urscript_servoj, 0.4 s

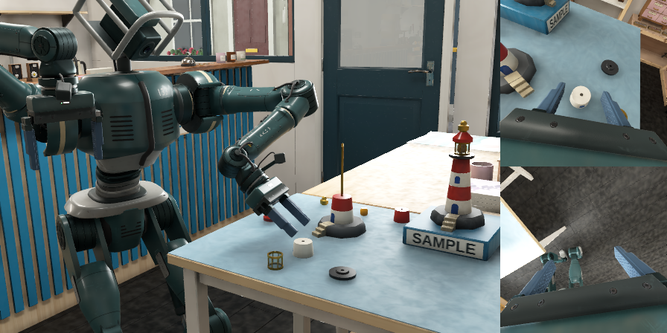R joints -21 136 30 103 -48 83 -149, 411 -298 275, 0 0 -100, 0 -100 0, 110. L joints 95 27 -115 108 41 -88 -62, 544 159 69, 68 35 -64, 46 -89 0, 68. Torso joints 315. Base. Camera 1436 -620 497, -78 57 -24, 59 80 -3
servoj([-0.3579, 2.3673, 0.5254, 1.8013, -0.8460, 1.4415, -2.6030]) # right
rq_move(0) # right
servoj([1.6665, 0.4732, -2.0019, 1.8769, 0.7150, -1.5332, -1.0850]) # left
rq_move(98) # left
set_torso([0.315])
set_base([0.000, 0.000, 0.0000])

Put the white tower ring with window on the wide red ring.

servoj([-0.3581, 2.3674, 0.5258, 1.8003, -0.8453, 1.4425, -2.6033]) # right
servoj([1.6585, 0.4743, -2.0060, 1.8665, 0.7054, -1.5216, -1.0868]) # left
